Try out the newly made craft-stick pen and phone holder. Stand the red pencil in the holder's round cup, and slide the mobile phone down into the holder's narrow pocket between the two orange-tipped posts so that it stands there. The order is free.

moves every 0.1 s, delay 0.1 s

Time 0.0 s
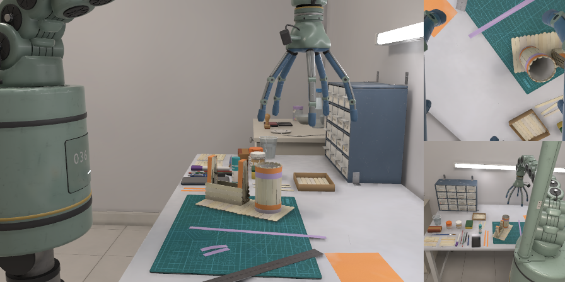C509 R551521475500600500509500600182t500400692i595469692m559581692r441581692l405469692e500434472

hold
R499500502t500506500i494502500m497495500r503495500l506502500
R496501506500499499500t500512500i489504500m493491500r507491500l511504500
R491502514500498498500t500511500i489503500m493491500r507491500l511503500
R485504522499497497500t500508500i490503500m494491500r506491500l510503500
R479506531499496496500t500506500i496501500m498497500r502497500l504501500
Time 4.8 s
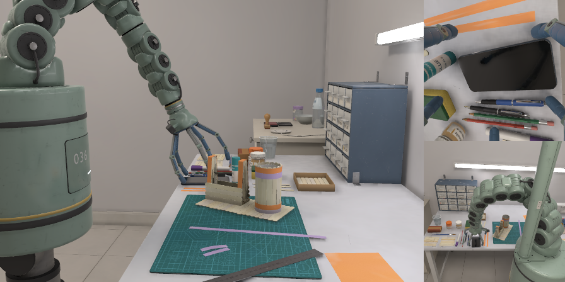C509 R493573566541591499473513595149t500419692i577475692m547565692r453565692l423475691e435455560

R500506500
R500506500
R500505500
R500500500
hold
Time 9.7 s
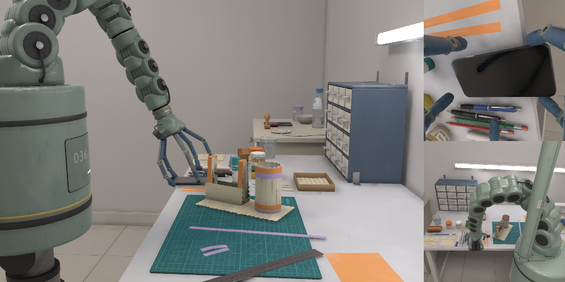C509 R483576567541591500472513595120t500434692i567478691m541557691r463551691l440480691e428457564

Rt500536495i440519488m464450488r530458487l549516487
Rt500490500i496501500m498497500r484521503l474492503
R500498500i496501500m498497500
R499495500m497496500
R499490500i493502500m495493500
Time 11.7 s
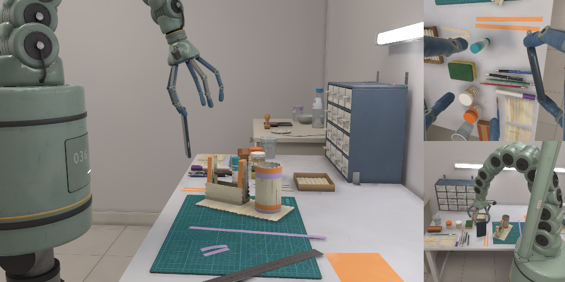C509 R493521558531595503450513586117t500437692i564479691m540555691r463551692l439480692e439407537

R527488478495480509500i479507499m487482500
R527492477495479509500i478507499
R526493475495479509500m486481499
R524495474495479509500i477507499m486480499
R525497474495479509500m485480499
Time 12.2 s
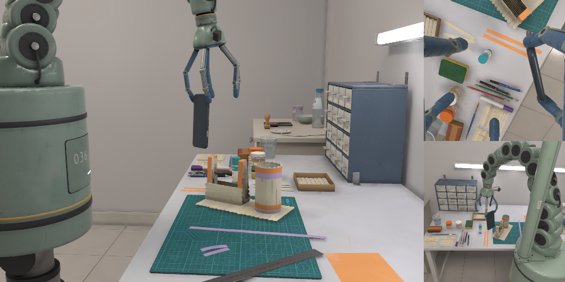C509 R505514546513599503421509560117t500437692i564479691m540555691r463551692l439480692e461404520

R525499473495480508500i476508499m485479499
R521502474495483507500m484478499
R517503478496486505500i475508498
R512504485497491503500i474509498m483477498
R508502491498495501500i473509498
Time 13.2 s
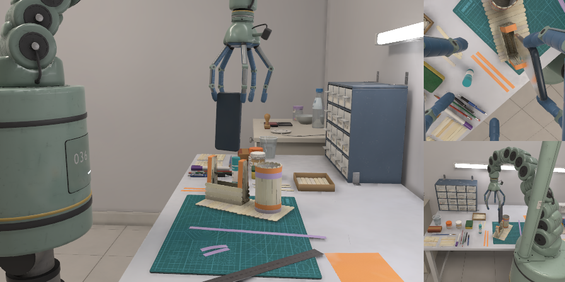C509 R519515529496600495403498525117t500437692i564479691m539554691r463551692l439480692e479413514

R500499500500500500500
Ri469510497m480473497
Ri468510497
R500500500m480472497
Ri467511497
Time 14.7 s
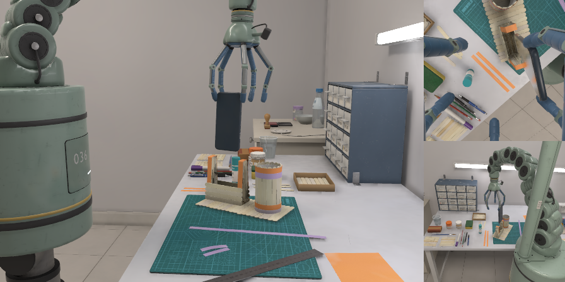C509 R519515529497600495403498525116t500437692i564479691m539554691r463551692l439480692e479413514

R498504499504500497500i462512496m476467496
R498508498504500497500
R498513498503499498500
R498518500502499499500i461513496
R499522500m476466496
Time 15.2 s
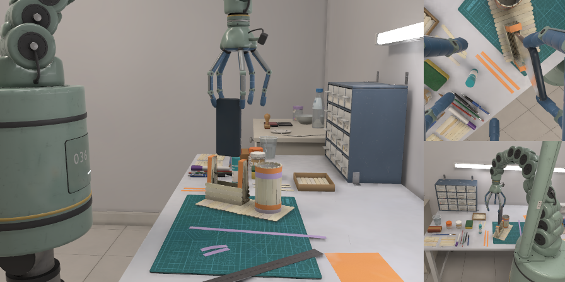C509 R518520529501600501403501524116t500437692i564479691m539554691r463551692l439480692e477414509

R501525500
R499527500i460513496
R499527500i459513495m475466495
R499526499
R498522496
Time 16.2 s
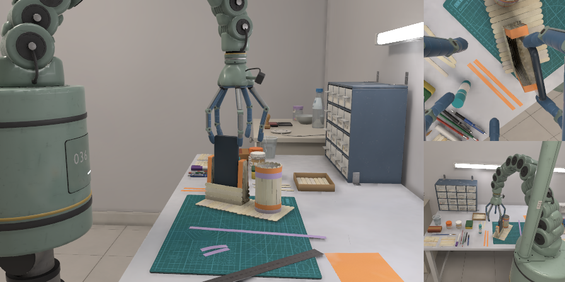C509 R516543527501600502403501524116t500437692i564479691m539554692r463551692l439480692e483426509

hold
hold
hold
Rt500495500i464512497m478470497r497504500l495498500
R500500500m479471497
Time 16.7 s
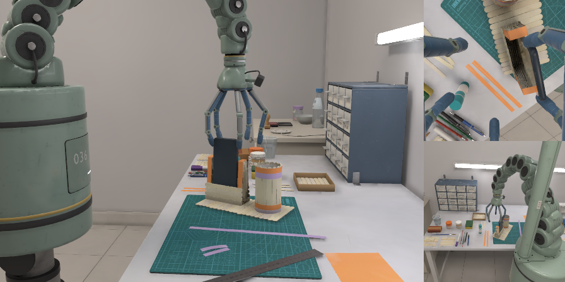C509 R516543526501600502403501524116t500437692i564479691m539554692r463551692l439480692e483426509

R500502500t500496500
R500503500i465511497
R500504500m479471497
R500504500
R500504500m480472498
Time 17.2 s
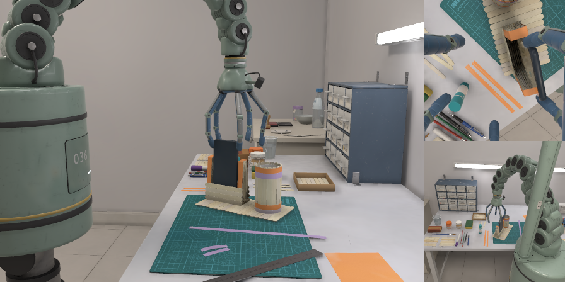C509 R516545526501600502403501524123t500432692i564479691m539554692r460555692l435479692e484427509

R500500500i466511498
Rm480473498
hold
Rm480473498
Ri467511498
Ri468510498m481474498
hold
Rt500494500i474509499m485479499r496505500l495498500
R499500500t500488500i481506501m489485501r493510500l489497500
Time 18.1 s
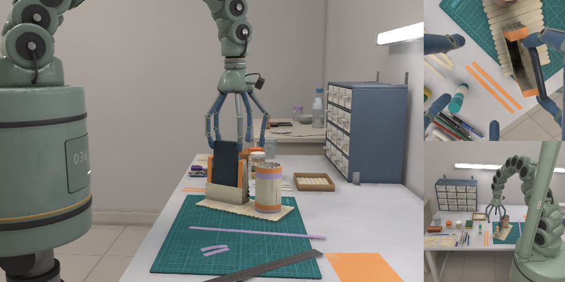C509 R516545526501600501403501524123t500431692i564479692m539554692r460555692l434479692e484428509

Rt500489500i484505502m491488502r493510500l489497500
Ri486504502m493490502
R500501500t500498500i489504502m494492502
Ri491503501m495494501
Ri493502501m497496501
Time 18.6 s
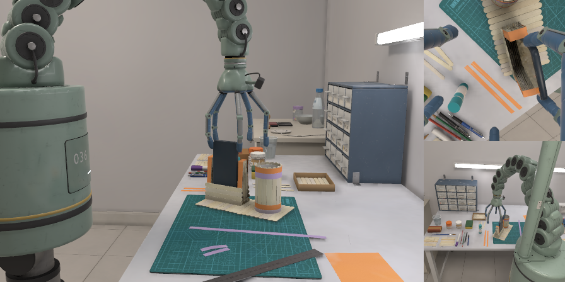C509 R516545526501600501403501524141t500419692i565479694m540555693r452566692l423475692e484427509

Ri495502501m498498501
Ri497501500m500499500
Ri499500500m501501500
Ri501500499m502502499
Ri503499499m503504499
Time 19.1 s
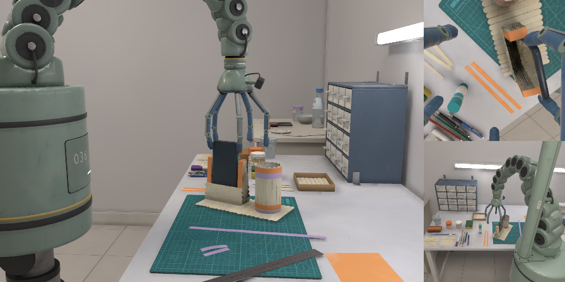C509 R516545526501600501403501523143t500419692i567478694m542557693r452566692l423475692e484428509

Ri505498499m503504499
Ri506498499m504506499
Ri507498499
Ri505498499m503504499
hold
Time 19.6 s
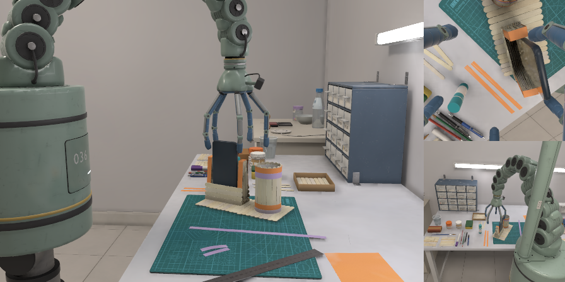C509 R516545526501600501403501524148t500419692i574476692m546564692r452566692l423475692e484428509

hold
hold
Ri501500500
hold
R500499500t500504500i497501500m498498500r501499500l501500500
R500495500t500510500i492503500m495493500r504495500l507502500
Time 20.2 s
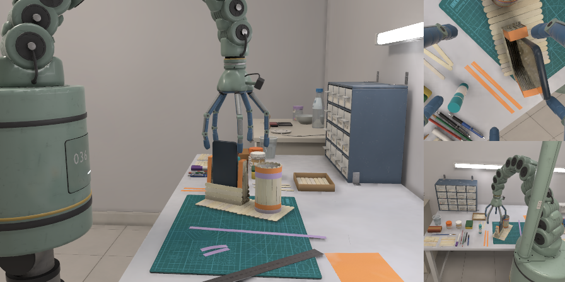C509 R516545526501600501403501524149t500420692i577475692m548566691r452566692l423475692e484427509

R500489500t500511500i489504500m493490500r506492500l510503500
R499480500t500508500i489504500m493490500r506492500l510503500
R499473502500501500500t500504500i489504500m493490500r506492500l510503500
R497473507501503500500t500503500i501500500m500501500r506491500l510503500
R495478513501505500500t500505500r506491500l510503500
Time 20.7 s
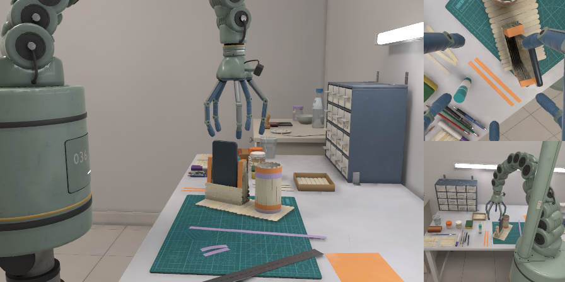C509 R516535527502600502403502525121t500432692i561480691m538552691r461554692l437480692e481422508

R494486520502507498500t500507500r506491500l511503500
R494493526503509497500t500508500r507491500l511504500
R493497529503510497500t500509500r507491500l511504500
R493499529503511497500t500507500r507490500l511504500
R494502527503511497500t500506500r507490500l512504500
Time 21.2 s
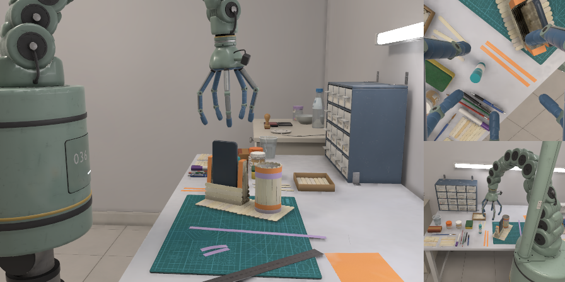C509 R512530541508600506409505542103t500445692i568478691m542557691r472538692l456486692e474416516

R494506525504511497500t500506500r507490500l512504500
R493511522504510496500t500510500r508490500l512504500
R493512521504510496500t500512500r508489500l512504500
R493512521504511496500t500512500r508489500l513504500
R495513522504511496500t500512500r507490500l511504500
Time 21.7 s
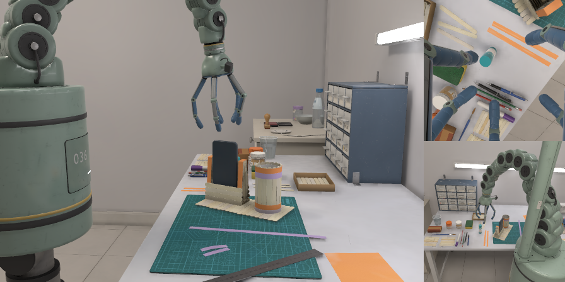C509 R509534553515598509419507558082t500458692i568478691m542557691r483523692l473491692e469417524

R493514521503511497500t500513500r504495499l506502499
R493513521504511496500t500513500r503496499l504501499
R493513521504511496500t500513500
R494512521504511496500t500504498i490503500m494491500r505493497l508503497
R494513522503511496500t500515493i468510498m480473498r515479490l525508490
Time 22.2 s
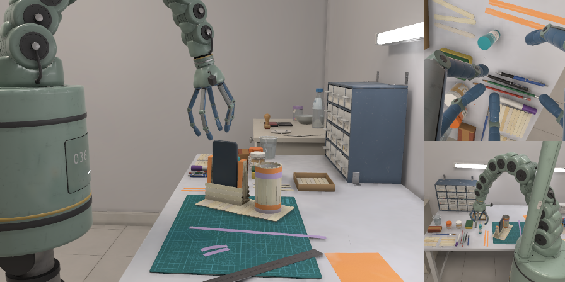C509 R506542564524596511433508574061t500479692i567478691m542557691r489514691l483494691e463422536

R494512522504510496500t500502500i497501500m498498500r499502501l498499501
R494512522504510496500t500499503i503499500m502502500
R494513521503511496500t500495504i505498501m503504501
R494513522503511496500i491503500m494492500
R494513521504511496500i489504500m493490500
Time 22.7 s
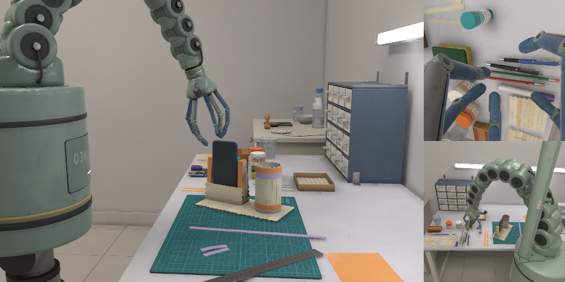C509 R504548576533594510451508587050t500482692i555482692m534546692r489514691l483494691e453430550

R494513520504510496500i489504500m493490500
R494513520504509497500i488504500m493490500
R495514519503508497500i488504500m493490500
R496514516502506498500i488504500m493490500
R496515513502505499500i488504500m493490500
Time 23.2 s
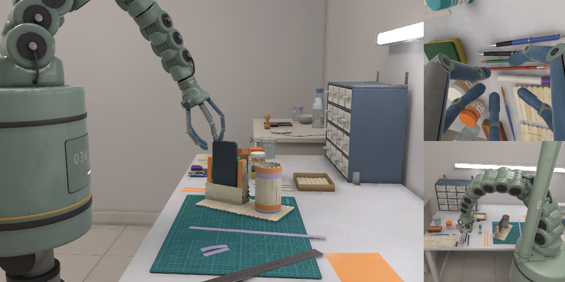C509 R501556586541591508467506594037t500482692i536488692m522530692r489515691l482494691e443442560

R497514513502504499500i488504500m493490500
R497515512502503499500i488504500m493490500
R497515512502503499500t500512495i485505494m491487494r510486493l516505493e503514505
R497514512502502499500t500524489i471510486m482475486r520472484l533511484e504512507
R496512512502502499500t500497501i500500501m500500501r498503501l497499501e503512506
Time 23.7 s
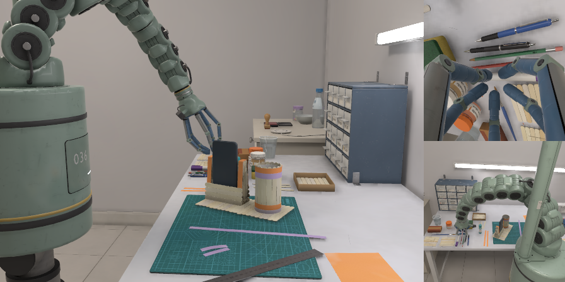C509 R499564594543590507475504597003t500493687i509497686m506508686r497505686l494498687e442453562

R498508508e502508504
R499507504501501500500l489496504e502505504
Rr497504502
Rl499500501
hold
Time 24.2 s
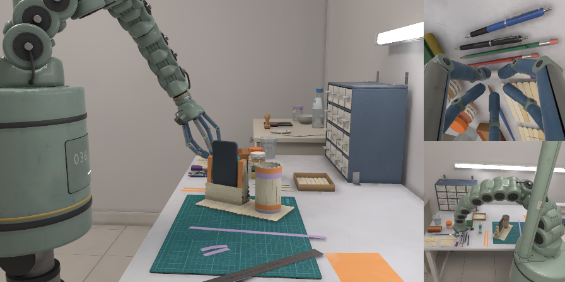C509 R498567596544589508477503597023t500482691i517494691m511515691r489515691l482494691e443456564

hold
R500503500
R500508500
R500513499499500500500
R501516499
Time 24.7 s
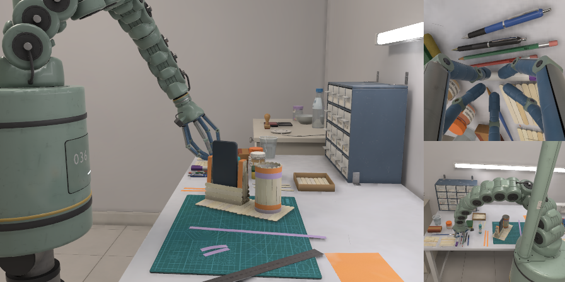C509 R498570596544589507476504597024t500482691i517494691m511515691r489515692l483494692e444459563

R501518500e507513503
R501518500
R500515500
R501512499
R499510500
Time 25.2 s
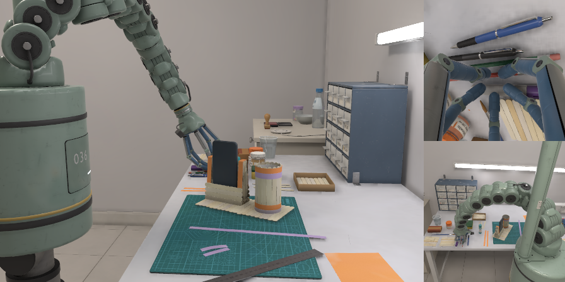C509 R499578596544589507477504597024t500482691i517494691m511515691r489515692l483494692e447465564

R499507500
hold
hold
hold
hold
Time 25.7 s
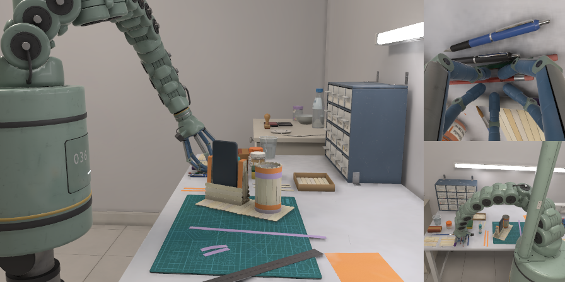C509 R499580596544589507477504597024t500482691i517495691m511515691r489515692l483494692e448467563

R501501499t500503500i498501500m499498500r502498500l503501500
R501501499500499500500t500505500i496501500m497496500r503496500l505502500
R501501499t500505500r503496500l505502500
R500501500t500504500i496501501m497496500r503496500l504501500
Rt500502499i497501499m498497499r502497498l504501498
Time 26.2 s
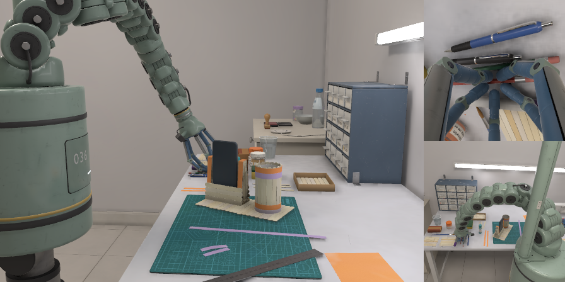C509 R499580596544589508476504597013t500488691i513496691m508511691r492510692l488496692e449468563

Rt500507497i491503496m494492496r506492496l510503496
Rt500507497i490503496m494491496r506492496l510503496
hold
Rt500501500i496501499m498497499r501498500l503501499
hold
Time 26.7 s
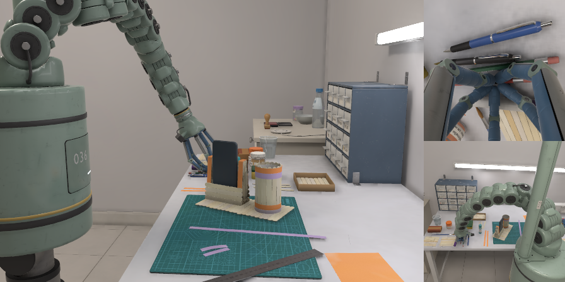C509 R499581596544589508476504597006t500491690i510497691m506509691r495507690l492498690e449468563

Rl503501499
R497500500
R494500500t500498501i500500501m500500501r498502501l497499501
R489500501e490497507
R484501501e485496511
R480501502
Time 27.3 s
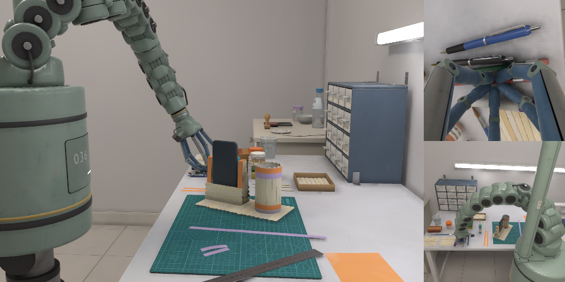C509 R496580596544589508476503597009t500489691i511497692m507509692r494508691l490497691e446467564

R480501501
R480501501499501500500
R480501502
R481501502e482497509
R483501502e484497508
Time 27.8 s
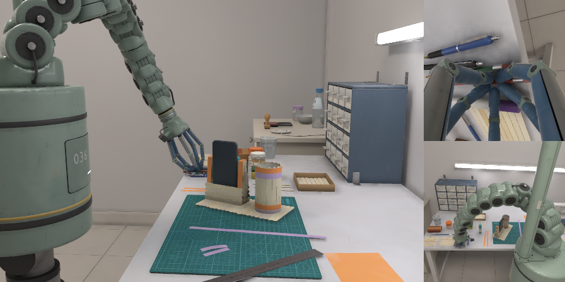C509 R485580596544589507476504597009t500489691i510497692m506509692r494509691l490497691e436465567

R487501501i499500500e488498505
R493501500
R496501500500500500500
hold
Rm499499500
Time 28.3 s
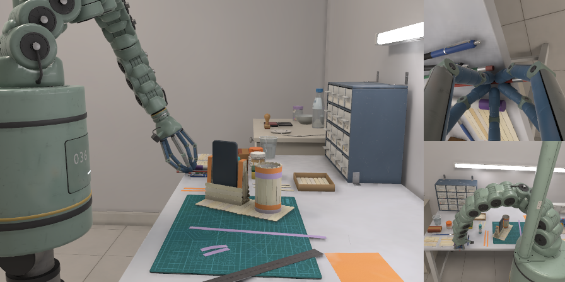C509 R480580596545589508476504597009t500489691i510497691m507509692r494509691l490497691e430464570

hold
hold
R500499501t500497500i503499500m501502499r498503500l497499500
R500498501t500491500i510497500m505507499r495507500l492497500
R497495501499500497500t500486500i517495499m509513499r492511500l487496500
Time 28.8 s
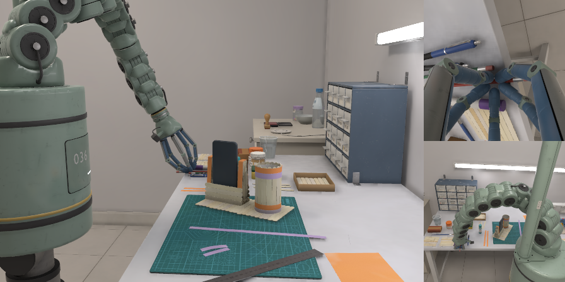C509 R480580597544589507476504597013t500487691i512496691m507510691r493510691l488496691e430464570

R493493500498500493500t500486500i516495500m509513500r492511500l487496500
R488494501497501489500i508497500m505507500e471508502
R484497501497501486500t500497500e467515504
R482500501496501484500i499500500e469522504
R481502503496501482500e474530504
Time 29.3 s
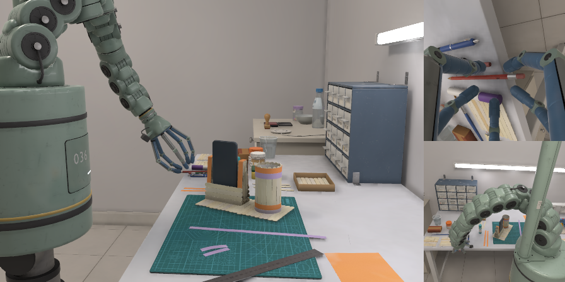C509 R475577596559580504478512597044t500472691i528491691m517523691r484522691l474491691e419467570

R480505504496501482500e476534507
R481505503496501482500e476536510
R482504503497501483500e478537511
R484505501497501485500e479535511
R488504501497500489500e482527508
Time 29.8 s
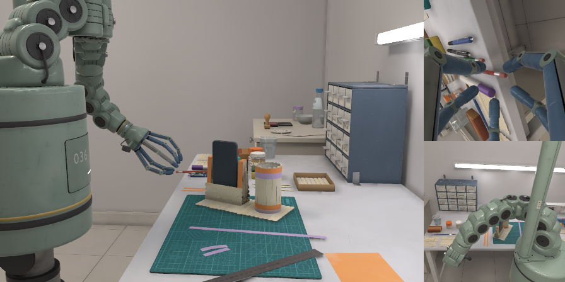C509 R466578597581558498486524596044t500472691i527491691m517523691r484522691l474491691e406484574

R493503500498500492500
R498501499
hold
hold
R499501500
hold
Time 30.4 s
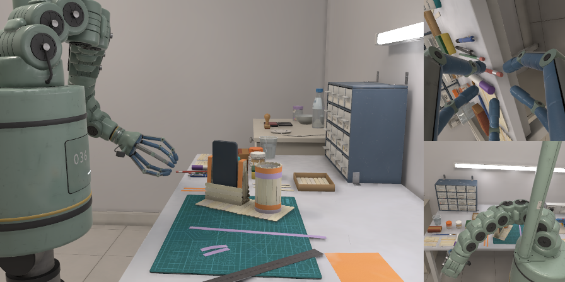C509 R464578598586550496488527596044t500472691i527491691m517523691r484522691l474491691e400493576

hold
R501504499500499500500t500504500i496501500m498497500r502497500l504501500
R502508499500498500500
R506510499500497500500t500504500i496501500r502497500l504501500
R509510499t500504500i496501500m498497500r502497500l504501500
